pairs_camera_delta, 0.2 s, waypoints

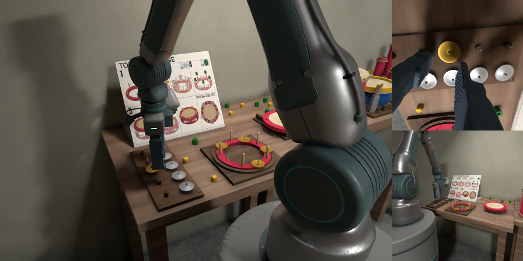R -103 69 784, 2 85 53, -7 -52 85, 41. Camera 491, -1 -88 -48

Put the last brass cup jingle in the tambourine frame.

position x=-17 y=+3 z=+1 rotation rx=-0.7 ry=+0.2 rz=+0.8
